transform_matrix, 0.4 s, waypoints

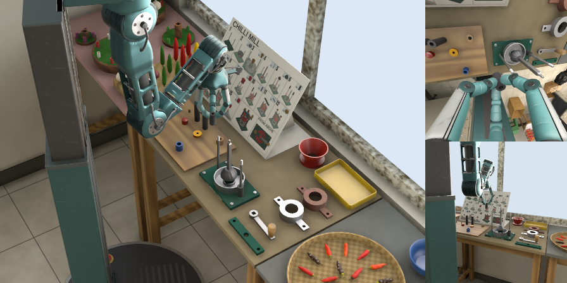R 306 144 212, -4 -23 -97, -17 -96 23, 10, tips 0 -6 151, 15 9 151, -14 8 152. Base. Camera 38 -1448 1590, 12 72 -68, 99 -17 0
matrix: 0.984 -0.173 -0.044 0.306 -0.178 -0.958 -0.227 0.144 -0.003 0.231 -0.973 0.212; gripper: 0.010; thumb: 0.000 -0.006 0.151; index: 0.015 0.009 0.151; middle: -0.014 0.008 0.152
base: 0.000 0.000 0.000

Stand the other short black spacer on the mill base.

matrix: 0.984 -0.171 -0.044 0.316 -0.176 -0.956 -0.234 0.096 -0.002 0.238 -0.971 0.207; gripper: 0.000; thumb: 0.000 -0.003 0.149; index: 0.005 0.006 0.146; middle: -0.003 0.003 0.146
base: 0.000 0.000 0.001
